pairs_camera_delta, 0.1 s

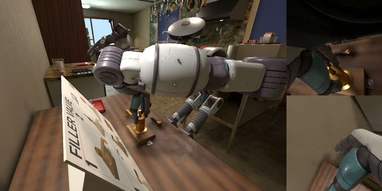R -326 -323 885, -24 69 -69, -80 26 54, 119, tips 21 -14 152, 30 130 154, 6 130 155. L -14 86 532, 0 92 40, -48 35 -81, 37, tips 22 -29 153, 34 -87 155, 9 -87 154. Camera 375, -1 -92 -39

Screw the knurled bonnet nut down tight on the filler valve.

R: position x=+0 y=+0 z=+0 rotation rx=+0.0 ry=-0.1 rz=+0.0 thumb thumb_x=+0 thumb_y=+0 thumb_z=+0 | L: position x=+0 y=-1 z=+0 rotation rx=-0.4 ry=+14.3 rz=+5.0 grip=-14 thumb thumb_x=+0 thumb_y=-1 thumb_z=+0 index index_x=-1 index_y=+1 index_z=+0 middle middle_x=+0 middle_y=+0 middle_z=+0
